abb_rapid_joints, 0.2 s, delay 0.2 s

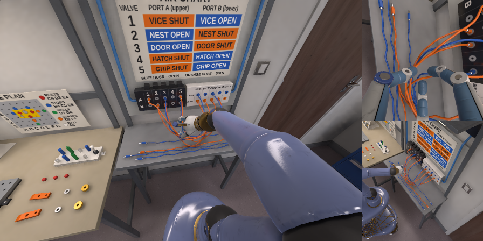R joints 6 -19 -2 134 47 36 -12, 443 57 190, 61 36 -71, 75 -55 36, 22, tips 0 -19 147, 16 10 147, -16 9 147. Torso joints 424. Base. Head -10 41. Camera 23 136 617, 74 -13 -66, -18 -98 0
MoveAbsJ [6.2,-18.7,-1.8,134.5,47.5,36.4,-12.0], vmax, fine, tool0;
g_MoveTo 22.2;
Set_thumb [0.0,-19.5,146.8];
Set_index [16.4,9.6,146.8];
Set_middle [-16.3,9.2,146.5];
Set_torso [424.3];
Set_base [0.0,0.0,0.0];
Set_head [-10.1,41.1];

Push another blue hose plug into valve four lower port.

MoveAbsJ [-3.9,-12.0,3.0,138.2,59.7,26.4,-21.3], vmax, fine, tool0;
Set_thumb [0.0,-19.6,146.7];
Set_index [16.5,9.7,146.7];
Set_middle [-15.8,8.7,146.6];
Set_base [0.1,0.0,0.0];
